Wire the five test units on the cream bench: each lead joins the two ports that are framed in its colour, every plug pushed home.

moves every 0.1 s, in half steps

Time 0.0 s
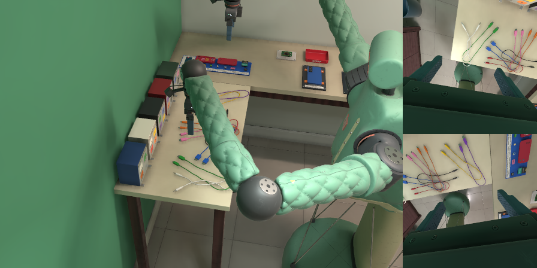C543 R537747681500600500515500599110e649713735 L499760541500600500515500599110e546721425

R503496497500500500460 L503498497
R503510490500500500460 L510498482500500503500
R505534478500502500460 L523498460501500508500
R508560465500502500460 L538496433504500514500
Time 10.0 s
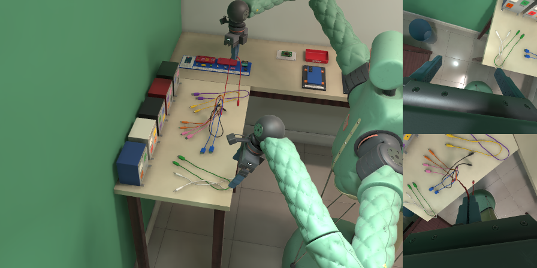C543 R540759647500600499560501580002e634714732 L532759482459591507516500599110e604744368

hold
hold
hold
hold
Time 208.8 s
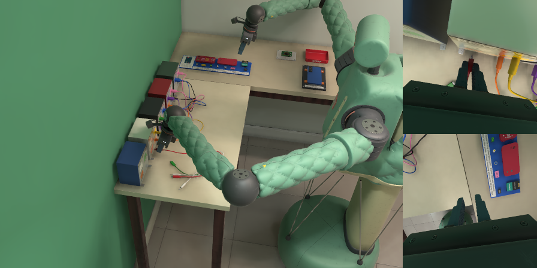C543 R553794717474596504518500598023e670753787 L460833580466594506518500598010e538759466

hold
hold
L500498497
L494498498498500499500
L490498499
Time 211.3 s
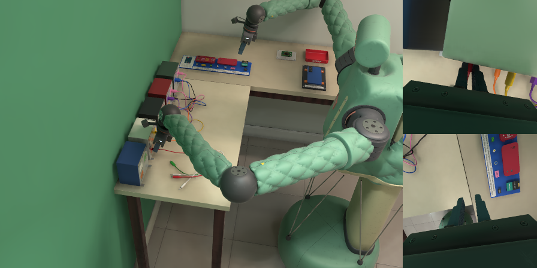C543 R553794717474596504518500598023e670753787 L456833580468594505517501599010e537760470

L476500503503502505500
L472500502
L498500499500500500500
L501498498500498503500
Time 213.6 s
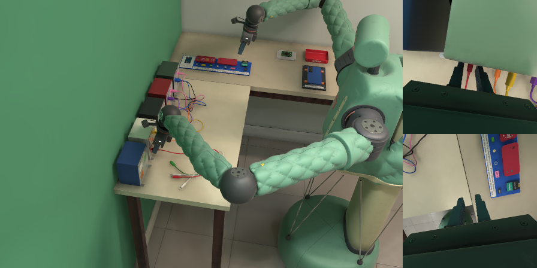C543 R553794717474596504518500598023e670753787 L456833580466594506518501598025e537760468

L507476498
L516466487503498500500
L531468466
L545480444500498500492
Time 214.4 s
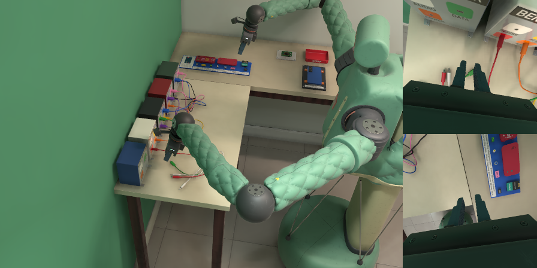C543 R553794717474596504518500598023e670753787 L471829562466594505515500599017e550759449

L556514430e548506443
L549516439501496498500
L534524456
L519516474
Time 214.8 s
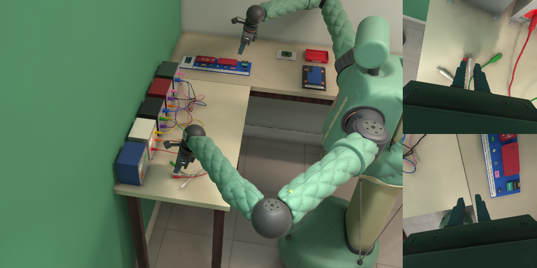C543 R553794717474596504518500598023e670754787 L481833550466594505512499599017e560761437

L509512489498500499500
hold
hold
hold
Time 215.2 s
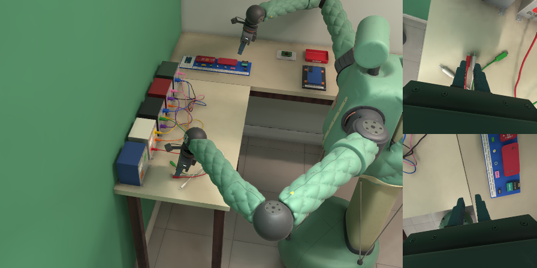C543 R553794717474597504518500598023e670754787 L482835548466594504512500599017e561761437

L509500495499500492500
L515504492497498482500
L521508491496498473500
L523510491496498471500
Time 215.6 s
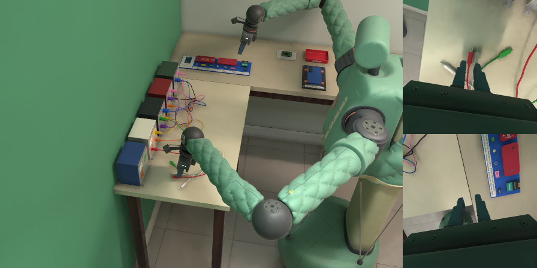C543 R553794717474597504518500598023e670754787 L484836547477597503512500599017e559761438

L522512490496498471500
L516512493498498475500
L511518496499498483500
L505522497500500494500
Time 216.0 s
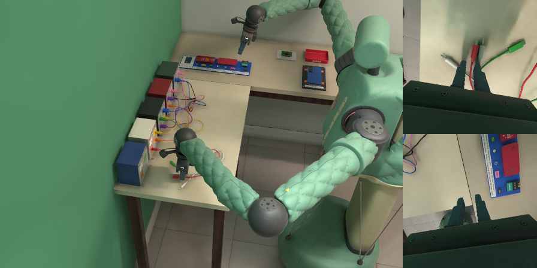C543 R553794717474597504518500598023e670754787 L487839546495600500510500599017e557762440

L503516497e492504509
Re490490499
hold
hold
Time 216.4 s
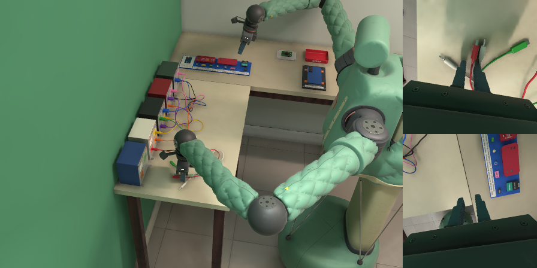C543 R553794717474596504518500598023e670753787 L487841546495600501511500599017e557760441

hold
hold
hold
hold
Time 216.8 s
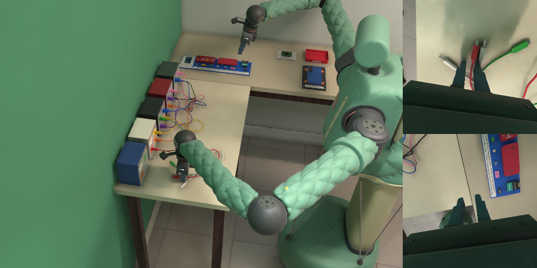C543 R553794717474597504518500598023e670753787 L487841546495600501511500599017e557761441

hold
hold
L501498496
L504496493
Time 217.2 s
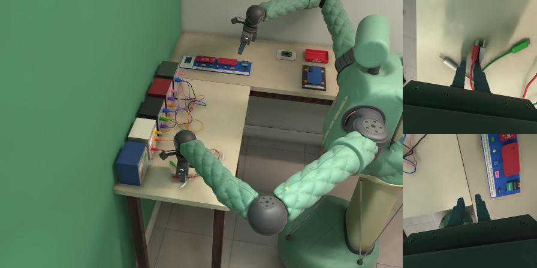C543 R553794717474597504518500598023e670753787 L487841546495600501511500599017e557761441

L504498493
L501500496
hold
L501500498
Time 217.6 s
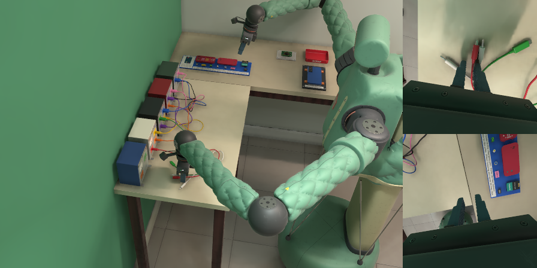C543 R553794717474597504518500598023e670753787 L488841546495600501511500599017e557761440

hold
hold
hold
L501502496500494500500
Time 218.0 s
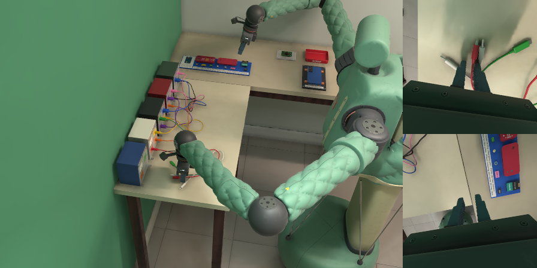C543 R553794717474597504518500598023e670753787 L488841546495600501510500599017e557761440

L501502493500492500500
L501502493500494500500
L501502496
hold
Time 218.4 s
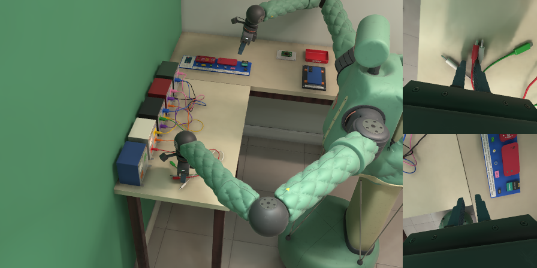C543 R553794717474597504518500598023e670753787 L488841545495600501507499600017e557761440

hold
hold
hold
hold
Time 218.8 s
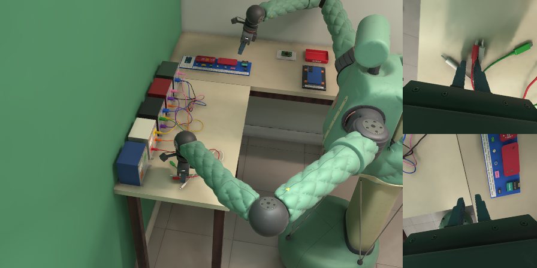C543 R553794717474597504518500598023e670753787 L488841545495600501507499600017e557761440

hold
hold
hold
hold
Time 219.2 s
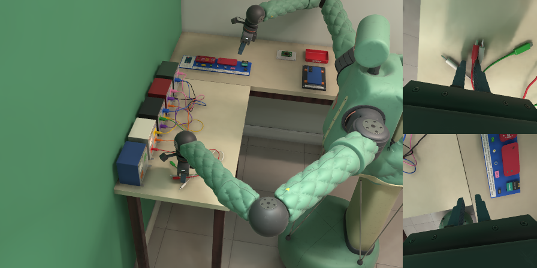C543 R553794717474597504518500598023e670753787 L488841545495600501507499600017e557761440

hold
hold
hold
hold
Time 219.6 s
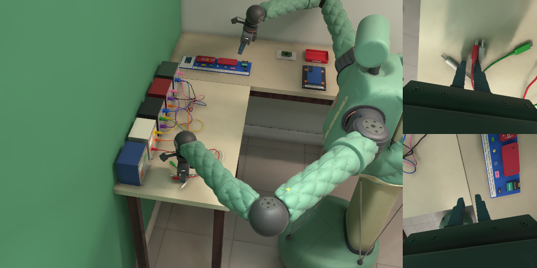C543 R553794717474597504518500598023e670753787 L488841545495600501507499600017e557761440

hold
hold
hold
hold
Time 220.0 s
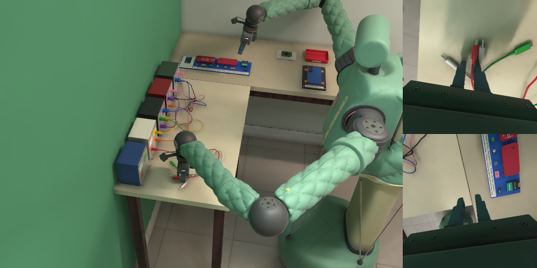C543 R553794717474597504518500598023e670753787 L488841545495600501507499600017e557761440

hold
L502500501498510499504
L502500507498520499500
L503500513498524499500
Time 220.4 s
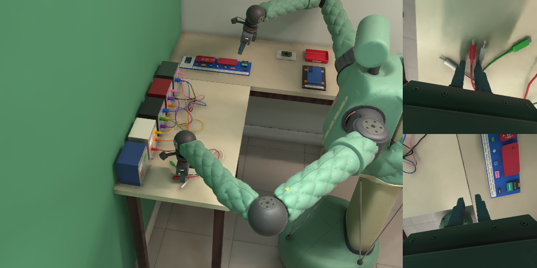C543 R553794717474597504518500598023e670753787 L488841546495600501515500599021e557761440

L504498514499522502500
L504486508502512510500
L499476502505502519496
L477474494505486528500
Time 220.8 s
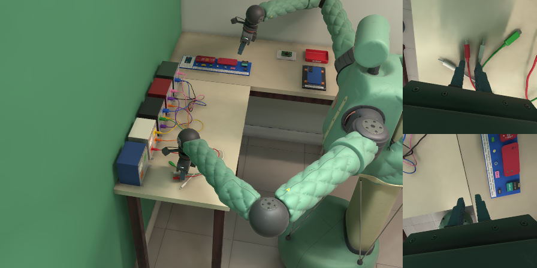C543 R553794717474597504518500598023e670753787 L487839548486599503521500598017e558761439

L457480492506476534500
L465488494503480524500
hold
L498498499
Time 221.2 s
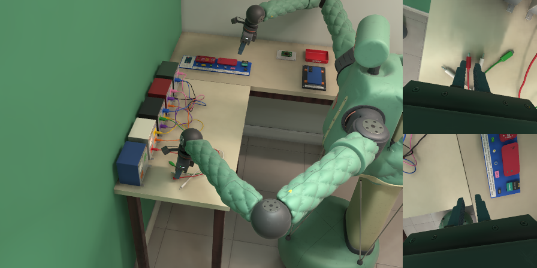C543 R553794717474597504518500598023e670753787 L481837547473596502510500599017e559761438

L501498498
hold
hold
L500502497502492504500
L498506496502482507500
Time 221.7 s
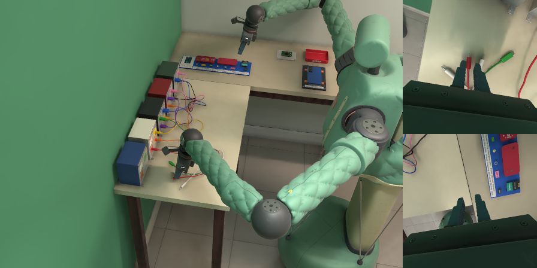C543 R553794717474597504518500598023e670753787 L481837547471596502506500600017e559761438

L500508494501478508500
L501508496501478508500
L501512498499482507500
L503514500499490504500
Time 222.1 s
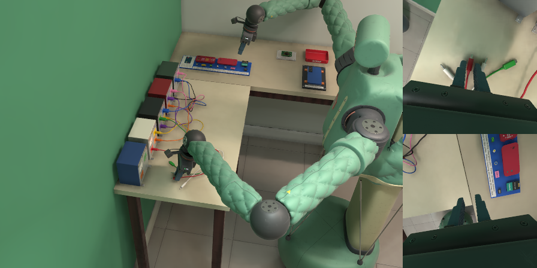C543 R553794717474597504518500598023e670753787 L481840546466594497492500600017e559763439

L501510498
hold
hold
L501496498502500501483
hold
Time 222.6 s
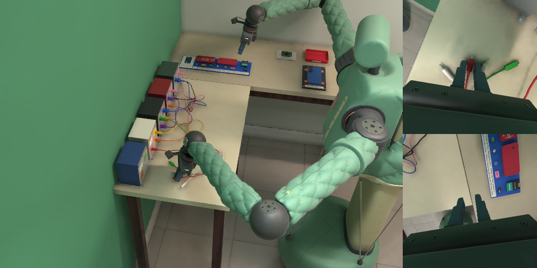C543 R553794717474597504518500598023e670753787 L481841546466594497491500600017e558763439

hold
L501498498
hold
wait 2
L490474494500504500500
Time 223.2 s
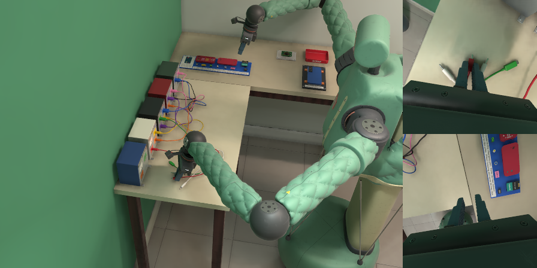C543 R553794717474597504518500598023e670753787 L481841546466594497491500600010e558763439

L475452487498508499500
L446452478498520499500
L422470471500530500500
L407486477502532501500
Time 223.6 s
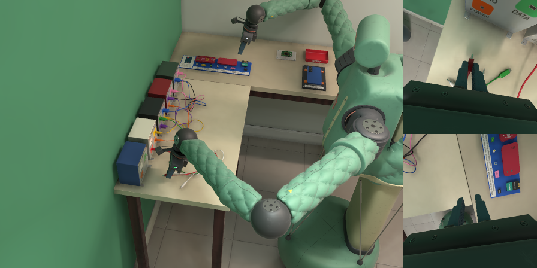C543 R553794717474596504518500598023e670753787 L470833543466594501505500600010e559761438

L411496488500528500500e471500531
L428500499500516500500
L451498506
L478496505
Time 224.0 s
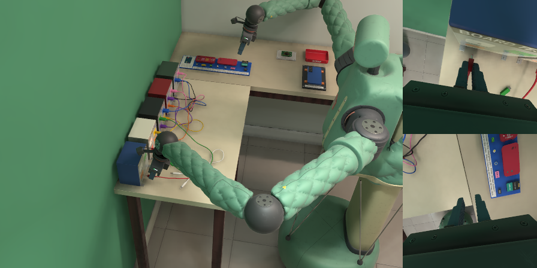C543 R553795717474597504518500598023e670753787 L455833542467594506517500598010e554761443

hold
hold
hold
hold
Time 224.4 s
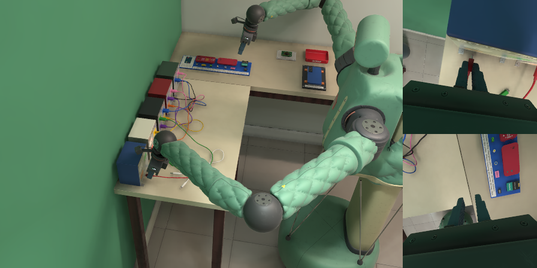C543 R553794717474596504518500598023e670753787 L454833542467594506517500598010e554761444

hold
L501498498
L500498500
hold
L501498498
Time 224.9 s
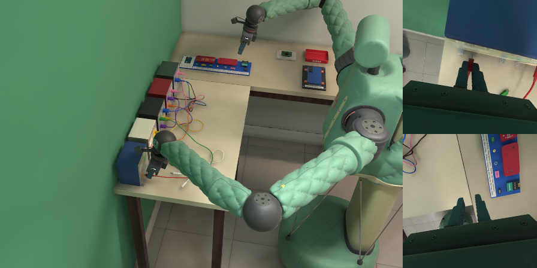C543 R553794717474597504518500598023e670753787 L453833542467594506517500599010e554761444

hold
hold
L500498497500502500500
L497498497
L493496499
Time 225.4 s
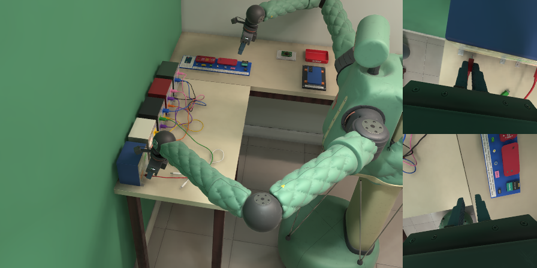C543 R553794717474597504518500598023e670753787 L453833542467594506518500598010e554761444

L490496499500500503500
L490498499
L490498499
L489498501
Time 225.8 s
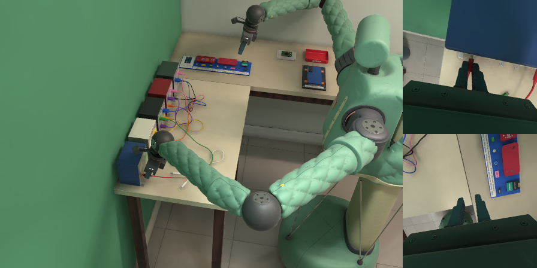C543 R553794717474596504518500598023e670753787 L451833542466594506518500598010e553761445

L485498503
L483500501
L480500502
L477500502
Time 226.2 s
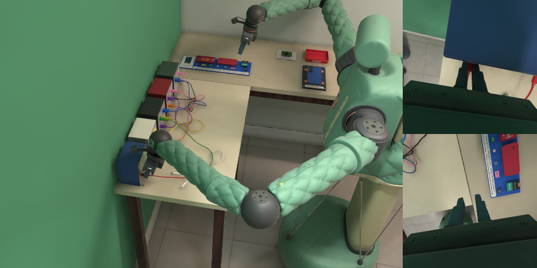C543 R553794717474596504518500598023e670753787 L450833543468594506518500598010e552761447

L477500502
L475500502
L469500503
L501500498500500500500
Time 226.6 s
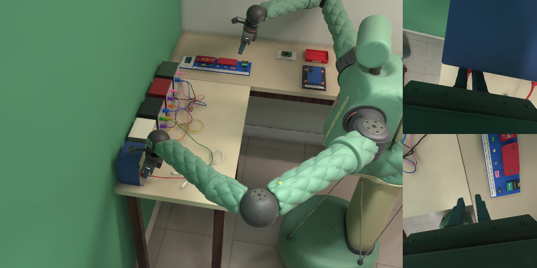C543 R553794716474596504518500598023e669753786 L449833543469595505518500598011e550762448

L504498498502500504500
hold
L503496500
hold
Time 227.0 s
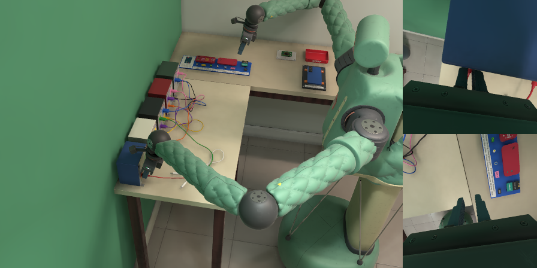C543 R553794717474597504518500598023e670753787 L449833543468595506518500598010e551762447

hold
L502496501502502504500
L503496500
hold
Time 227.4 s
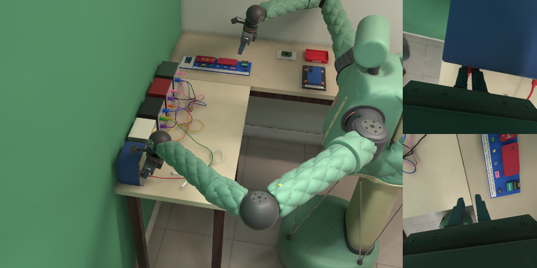C543 R553794717474597504518500598023e670753787 L449833543466594506519500598010e552762446

hold
L503496500500500500515
hold
hold
hold
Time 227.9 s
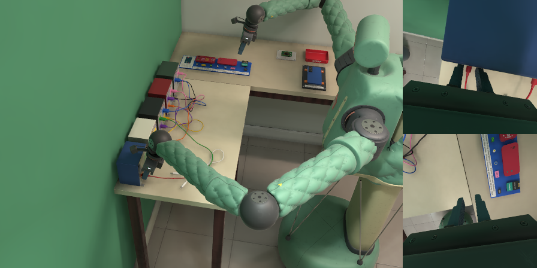C543 R553794717474596504518500598023e670753787 L449833543466594506518500598025e552762446

L504490498
L507474498
L518464494500490500500
L535468493500476500500
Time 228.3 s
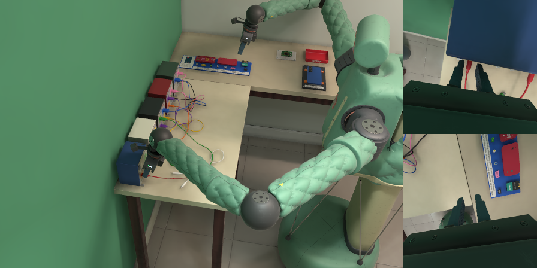C543 R553794717474597504518500598023e670753787 L450829543466594505516500599025e553760445

L550482493500460497500
L559494492501448496500
L563504490501442496500e497494503
L564508489501442496500
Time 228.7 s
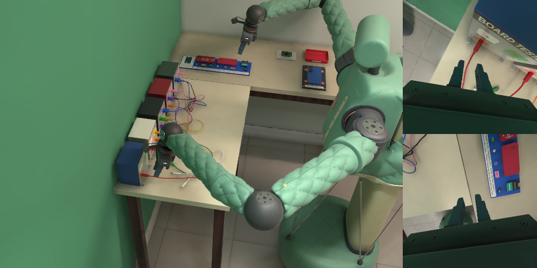C543 R553794717474597504518500598023e670753787 L462828541468595494481500598025e554759444

L564506489501442496500
L567510488501442496500
L567508488501440496500
L566508490502440494500
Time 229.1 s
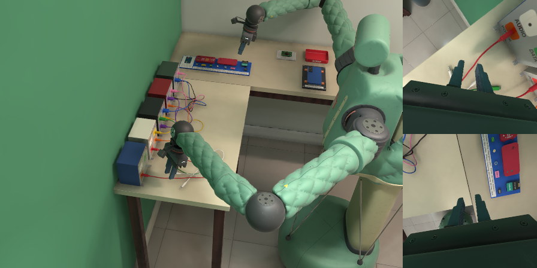C543 R553794717474597504518500598023e670753787 L474829540474595484447500585025e555759442

L560508490504444495500e497504503
L556510489503448497500e499504502
L548514493501458498500e499508502
L534518494501472498500
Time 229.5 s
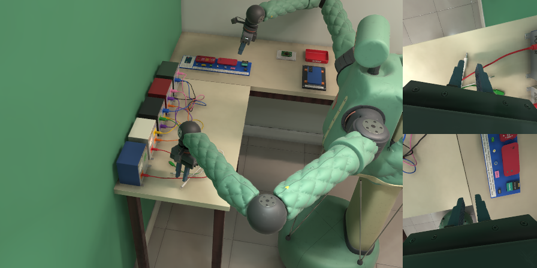C543 R553794717474596504518500598023e670754787 L487832538485596477417500556025e556760441

L519516495501486498500
hold
hold
hold
hold
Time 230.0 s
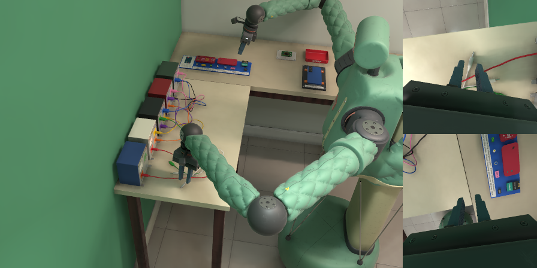C543 R553794717474597504518500598023e670754787 L489835538487596477414500550025e557761441

hold
hold
L503498497
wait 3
L500514497502506501500
L497528497503510500500
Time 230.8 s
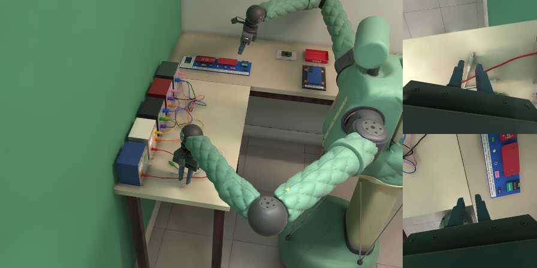C543 R553794717474597504518500598023e670754787 L489837537486597478415500553025e557761441

L498532499
L498522499
L501512498
hold
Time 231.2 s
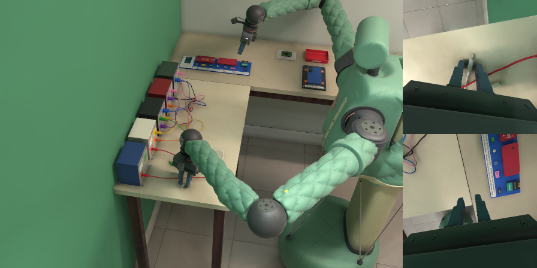C543 R553794717474597504518500598023e670754787 L488841537486597479416500554025e557764441

hold
L501498498500502500475
L501498498
hold
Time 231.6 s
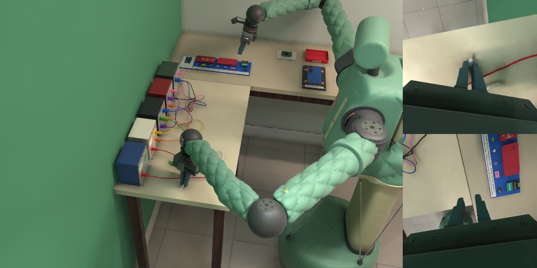C543 R553794717474597504518500598023e670754787 L488841538486597479417500555008e557764441

hold
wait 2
L490476487
L478454476500506503500
L468444473502528501500
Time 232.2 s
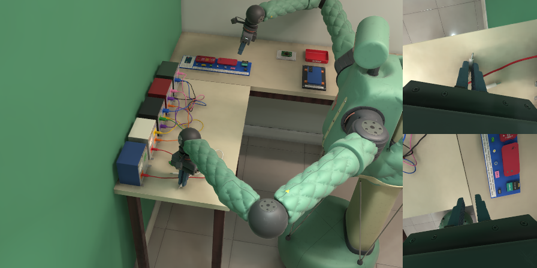C543 R553794717474597504518500598023e670754787 L486837535485597479417500556008e558762439

L463446479500550500500
L456450484500562500500e509482492
L454454490499566502500e507482495
L452460499500564503500e499488502
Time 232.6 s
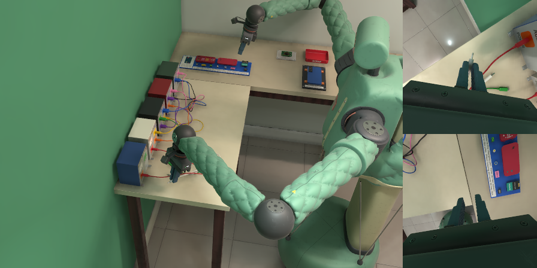C543 R553794717474597504518500598023e670755787 L478828532479597485442500581008e561758436

L448466509502564501500
L445474519500566500500
L447486526499564502500
L446490533500562503500
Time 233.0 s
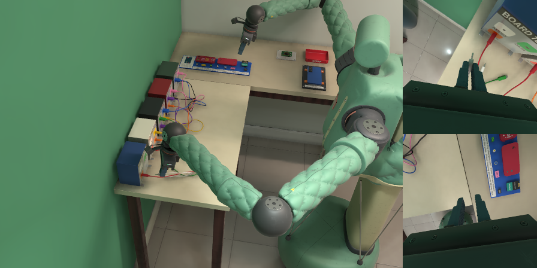C543 R553794717474597504518500598023e670753787 L467822535475597497485500599008e559758439

L449496533502556501500
L456498528500534500500
L462498518e468500538
L478498508e478498526
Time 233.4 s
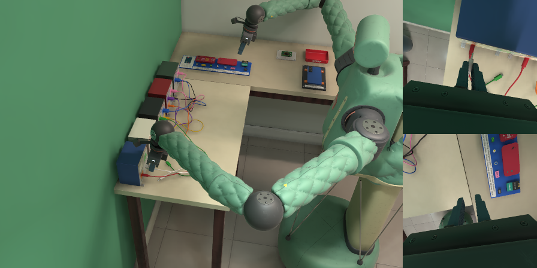C543 R553794717474597504518500598023e670754787 L456822542475597505517500598008e554758445

hold
hold
hold
hold
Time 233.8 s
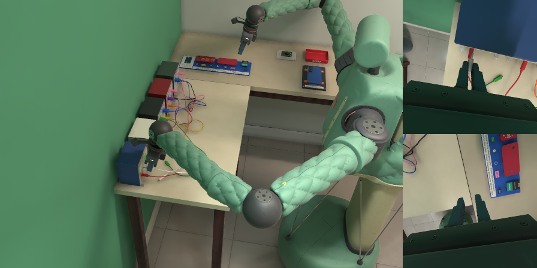C543 R553794717474596504518500598023e670753787 L455822542474597505517500599008e553758445

L500498500
L497498500
L494498500500502500500
L492498501
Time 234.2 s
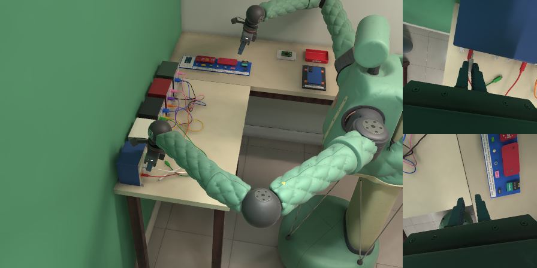C543 R553794717474597504518500598023e670753787 L454822542475597505518500598008e553758446

L490498499
L490498499
L490498499
L489498501
